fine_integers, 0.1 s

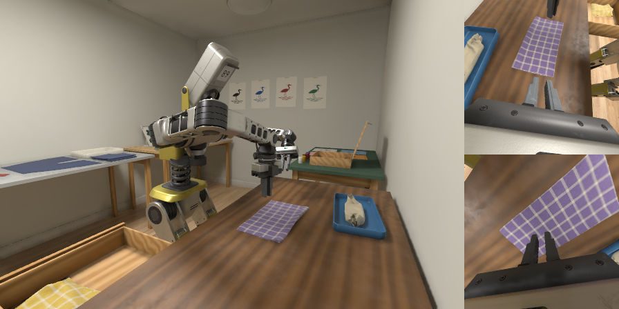R 393 -51 910, 2 0 -100, 47 88 1, 14. L 382 241 946, 11 -72 -68, -99 -1 -14, 14. Base. Camera 666 -860 1203, -46 87 -17, 89 46 0
39292,-5145,90984,7562,30286,96,1395,38220,24074,94638,17402,-18266,8939,1396,0,0,0

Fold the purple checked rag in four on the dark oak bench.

39999,-3938,91084,5581,30803,154,1394,38494,24929,95374,16819,-17549,8996,1396,-12,-1,-1
